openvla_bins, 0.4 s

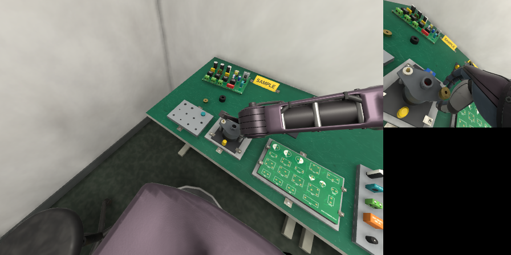R 198 15 472, 1 53 84, 68 -62 38, 37, tips 12 15 104, 20 64 105, 5 64 106, -8 33 54, -19 34 48. Base. Camera 1250, 0 -54 -84

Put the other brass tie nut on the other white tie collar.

111 90 128 128 108 98 115 128 128 128 128 128 128 128 128 128 128 129 129 128 128 129 128 128 128
